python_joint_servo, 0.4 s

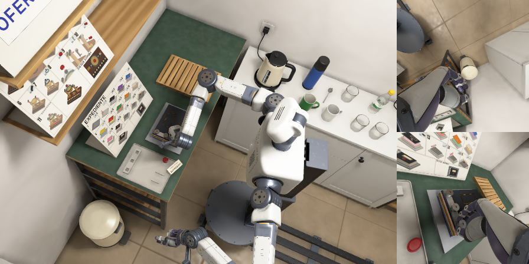R joints 81 22 -104 102 56 -107 144, 506 -124 88, -1 -3 -100, 46 -89 2, 15, tips 17 32 124, 24 59 125, 6 65 126, -10 41 58, -22 40 52. L joints 46 95 -72 131 46 -43 -125, 464 403 159, 95 -3 -31, 31 1 95, 10, tips 15 -34 124, 24 -59 125, 7 -60 125, -10 -40 66, -21 -39 59. Torso joints 778. Camera 397 645 1703, -1 -46 -89, -98 -17 10
right.servo_j([1.406, 0.390, -1.819, 1.784, 0.986, -1.866, 2.520])
right.gripper.move(0.015)
right.move_thumb(0.017, 0.032, 0.124)
right.move_index(0.024, 0.059, 0.125)
right.move_middle(0.006, 0.065, 0.126)
right.move_ring(-0.010, 0.041, 0.058)
right.move_little(-0.022, 0.040, 0.052)
left.servo_j([0.809, 1.659, -1.251, 2.279, 0.803, -0.752, -2.177])
left.gripper.move(0.010)
left.move_thumb(0.015, -0.034, 0.124)
left.move_index(0.024, -0.059, 0.125)
left.move_middle(0.007, -0.060, 0.125)
left.move_ring(-0.010, -0.040, 0.066)
left.move_little(-0.021, -0.039, 0.059)
torso.move(0.778)

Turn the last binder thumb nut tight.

right.servo_j([1.405, 0.393, -1.820, 1.788, 0.987, -1.864, 2.516])
right.gripper.move(0.041)
right.move_thumb(0.013, 0.019, 0.124)
right.move_index(0.026, 0.076, 0.125)
right.move_middle(0.006, 0.076, 0.125)
right.move_ring(-0.010, 0.040, 0.061)
right.move_little(-0.022, 0.040, 0.056)
left.servo_j([0.808, 1.658, -1.251, 2.278, 0.804, -0.751, -2.178])
left.move_middle(0.006, -0.060, 0.125)
left.move_ring(-0.010, -0.040, 0.065)
